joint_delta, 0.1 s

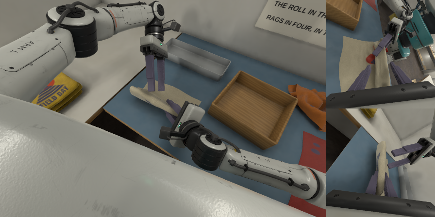R joints 47 21 -90 118 -4 -61 11, 415 118 53, 63 59 -51, 71 -16 69, 20. L joints 81 18 -101 33 131 -115 -73, 449 179 92, -71 -33 -62, -69 15 71, 72. Torso joints 375. Base. Head 22 58. Camera 134 26 510, 49 20 -85, 37 -93 0

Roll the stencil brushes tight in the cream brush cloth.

R508500506506523495497494 L531497424493564501482500 T499 B500500500
